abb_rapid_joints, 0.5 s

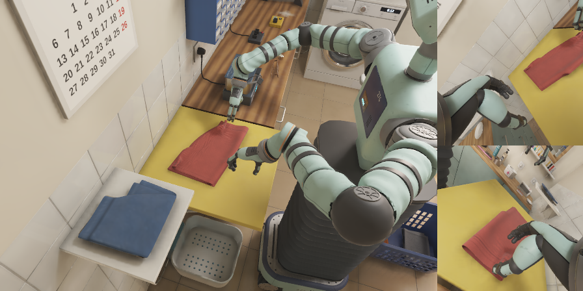R joints 55 55 -67 86 120 -56 -36, 480 -175 969, 0 0 -100, 21 98 0, 57, tips 13 5 105, 18 74 105, 4 74 105. L joints 92 78 -99 137 67 -70 106, 403 202 1103, 1 0 -100, -99 12 -1, 50, tips 13 -8 105, 18 -71 105, 4 -71 105. Torso joints 377. Base. Camera 410 744 1810, 9 -65 -75, -98 -19 4
T_ROB_R: MoveAbsJ [55.5,55.3,-67.0,86.3,119.6,-56.5,-35.6], vmax, fine, tool0;
T_ROB_R: g_MoveTo 56.6;
T_ROB_R: Set_thumb [12.5,4.9,104.7];
T_ROB_R: Set_index [17.8,74.3,105.5];
T_ROB_R: Set_middle [3.5,74.0,105.4];
T_ROB_L: MoveAbsJ [92.1,78.4,-98.9,136.6,67.1,-69.8,106.4], vmax, fine, tool0;
T_ROB_L: g_MoveTo 50.1;
T_ROB_L: Set_thumb [12.8,-8.2,105.0];
T_ROB_L: Set_index [17.7,-70.9,105.5];
T_ROB_L: Set_middle [3.5,-70.9,105.0];
Set_torso [377.4];
Set_base [0.0,0.0,0.0];

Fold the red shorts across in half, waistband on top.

T_ROB_R: MoveAbsJ [52.3,51.3,-65.7,80.5,119.8,-55.2,-41.6], vmax, fine, tool0;
T_ROB_R: g_MoveTo 57.8;
T_ROB_R: Set_thumb [12.6,3.8,104.6];
T_ROB_R: Set_index [17.7,75.0,105.4];
T_ROB_R: Set_middle [3.6,74.7,105.4];
T_ROB_L: Set_thumb [13.0,-7.6,104.7];
T_ROB_L: Set_index [17.7,-70.7,105.6];
T_ROB_L: Set_middle [3.7,-70.2,105.1];
